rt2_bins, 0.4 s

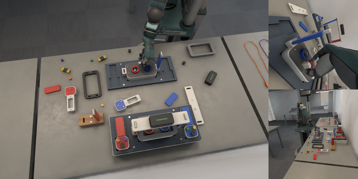R 197 427 87, 42 12 -90, -22 98 3, 20, tips 16 22 124, 16 70 126, 6 44 73. Base. Camera 232 902 826, -1 -39 -92, -100 -5 3

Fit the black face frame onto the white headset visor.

0 163 143 139 137 163 73 65 128 111 127 128 145 127 128 128 129 128 128 128
